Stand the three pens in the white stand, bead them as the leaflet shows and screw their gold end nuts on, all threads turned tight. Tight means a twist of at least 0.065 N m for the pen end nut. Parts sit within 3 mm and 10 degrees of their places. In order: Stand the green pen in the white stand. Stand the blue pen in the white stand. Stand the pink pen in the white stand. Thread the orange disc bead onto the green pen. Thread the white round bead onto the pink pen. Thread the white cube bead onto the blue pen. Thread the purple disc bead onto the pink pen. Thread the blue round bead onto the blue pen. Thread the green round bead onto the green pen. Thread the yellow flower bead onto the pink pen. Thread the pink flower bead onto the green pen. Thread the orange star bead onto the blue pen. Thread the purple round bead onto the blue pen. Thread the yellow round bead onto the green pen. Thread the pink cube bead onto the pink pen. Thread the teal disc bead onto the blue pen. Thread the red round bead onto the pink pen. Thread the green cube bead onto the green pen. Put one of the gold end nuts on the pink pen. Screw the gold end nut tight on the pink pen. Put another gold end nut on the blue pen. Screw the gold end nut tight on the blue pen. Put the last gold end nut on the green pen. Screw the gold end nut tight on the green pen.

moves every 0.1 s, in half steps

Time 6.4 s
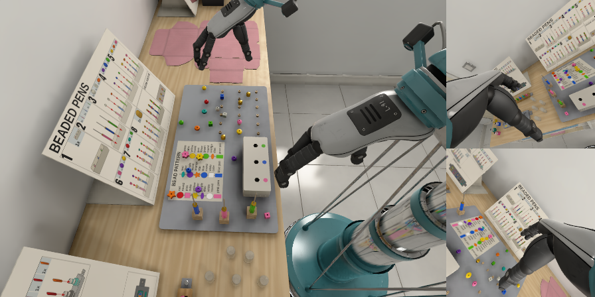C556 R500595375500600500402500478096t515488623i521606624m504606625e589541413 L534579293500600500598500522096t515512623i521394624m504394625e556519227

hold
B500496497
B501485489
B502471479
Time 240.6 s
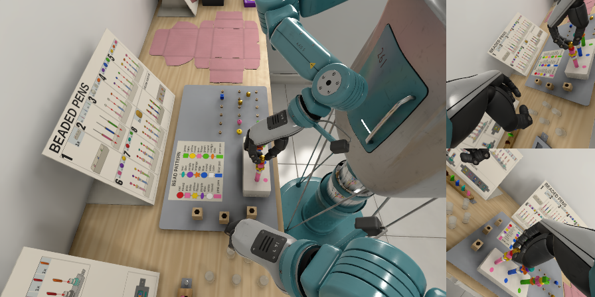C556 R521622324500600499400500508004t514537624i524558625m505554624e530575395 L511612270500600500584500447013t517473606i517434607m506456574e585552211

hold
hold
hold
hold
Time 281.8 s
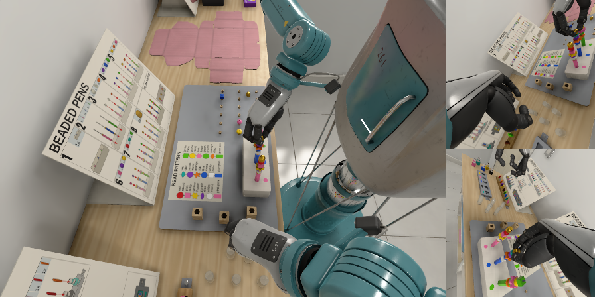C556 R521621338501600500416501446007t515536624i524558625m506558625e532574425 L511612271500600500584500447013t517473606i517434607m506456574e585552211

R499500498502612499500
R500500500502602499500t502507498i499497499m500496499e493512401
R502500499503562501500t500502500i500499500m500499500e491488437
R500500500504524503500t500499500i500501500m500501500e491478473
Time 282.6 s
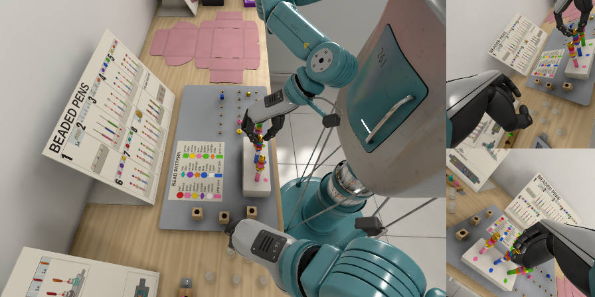C556 R521621338501600500400501497012t515533625i524560626m506561626e529572410 L511612270500600501584500447013t517473606i517434607m506456574e585552211

R501500502499392498500
R501500502499388498500
R500500500500388500500t500499500
R500500500500390500500
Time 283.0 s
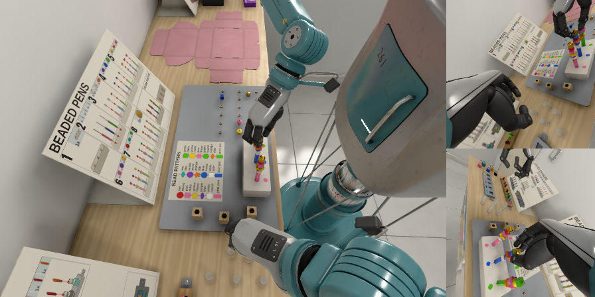C556 R522622338501600502432502427017t515531624i524564626m506563626e530565428 L511612271500600501584500446013t517473606i517434607m506456574e585552211

R500498500497402499500e501446529
R497496499496416497500
R497498499497422499500
R496498497498424501500
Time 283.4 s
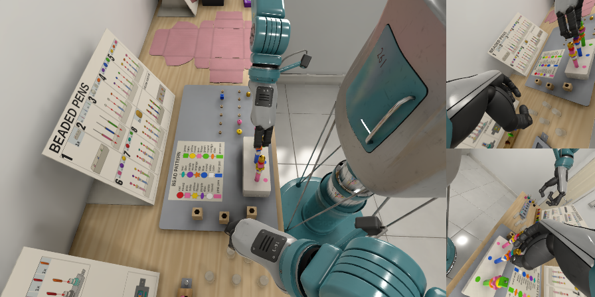C556 R522621338501600502491502400018t515531624i524564626m506563626e530556431 L511612271500600500584500447013t517473606i517434607m506456574e585552211

R496498497500424500500e497540477
R499500498499418498500e499564467
R503502501499404498500
R502500499500394500500
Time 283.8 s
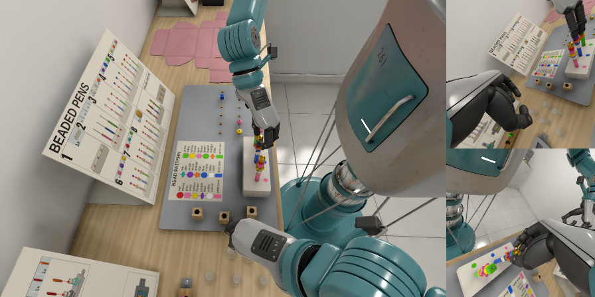C556 R521621338500600501549501413018t515531624i524564626m506563626e529565423 L511612271500600500584500447013t517473606i517434607m506456574e585552211

R501498497500390500500
R502500499500388500500
R500500500501388502500e494486391
R500500500501388502500
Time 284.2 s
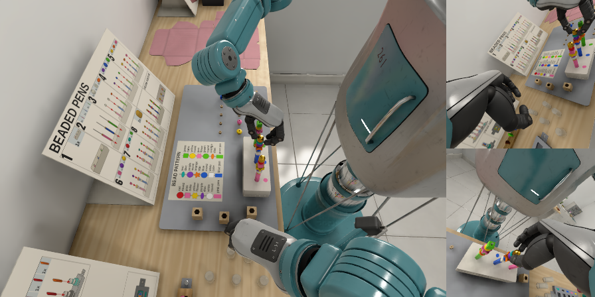C556 R522621338500600500597500476018t515531624i524564626m506563626e527566402 L511612271500600500585500447013t517473606i517434607m506456574e585552211

R498500501502388504500
R498500501502406504500t500505500i500495500m500495500e510482421
R498500501504446503500i500494500
Rt500505500i500494500m500494500
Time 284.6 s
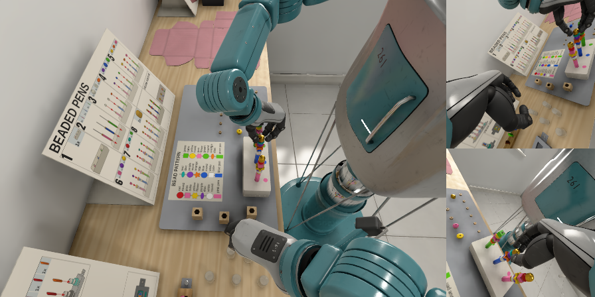C556 R522621338500600500592500538011t515534625i524560626m507560626e529563387 L511612270500600500584500447013t517473606i517434607m506456574e585552211

Rt500501500i499494500
R498500501501500502500i499493500m500500499
Rt501505499i499498499m500498499
Rt501511497i499498498m500496498
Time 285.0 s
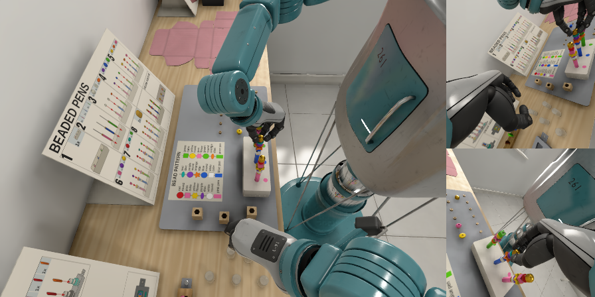C556 R521621338499600500592501539009t515533625i524556627m507558625e529562387 L511612271500600500584500446013t517473606i517434607m506456574e585552211

hold
Rt501509497
Ri499496498
R500500500500504500500
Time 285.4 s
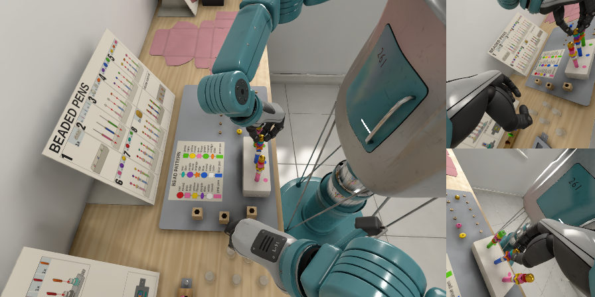C556 R521621338499600500592501539008t515535624i524557625m507558625e529562387 L511612271500600500584500447013t517473606i517434607m506456574e585552211

R500500500500536500500
R500502500500578500500e490510561
R498500501500604500500
R500500500500612500500t501509497m499495498
